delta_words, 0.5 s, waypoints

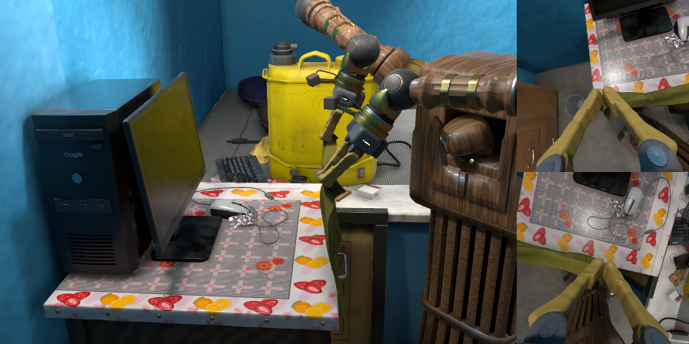R 144 388 1187, -37 93 5, 13 0 99, 1. L 113 387 926, -62 78 3, 5 0 100, 1. Camera 645, -2 37 93, 100 4 0

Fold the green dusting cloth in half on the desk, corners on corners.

R left 79 down 15 away 11 tipaway 1 tipleft 6 close 1 L left 80 down 16 away 10 cw 1 tipleft 5 close 1
